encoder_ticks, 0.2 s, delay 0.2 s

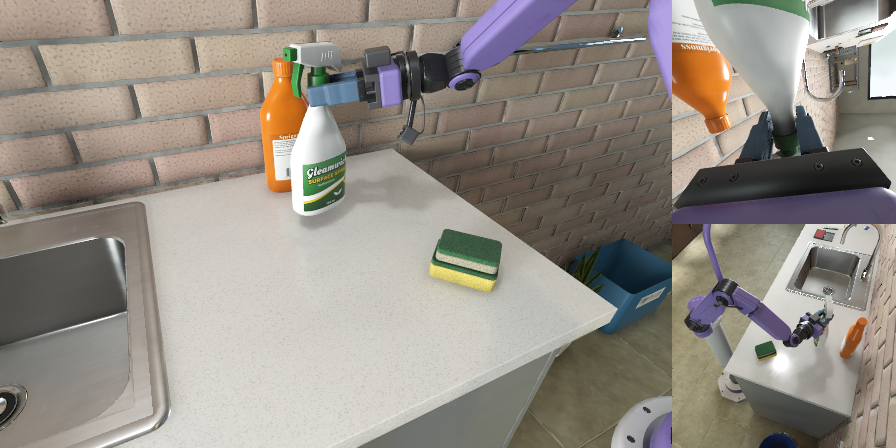R joints 52 -53 36 98 102 64 -135, 578 97 1133, 42 89 -18, -90 43 0, 32. Camera 25 329 1305, 74 -36 -57, -43 -90 2
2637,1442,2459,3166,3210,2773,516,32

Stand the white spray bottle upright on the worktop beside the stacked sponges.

2651,1579,2443,3204,3116,2878,505,0
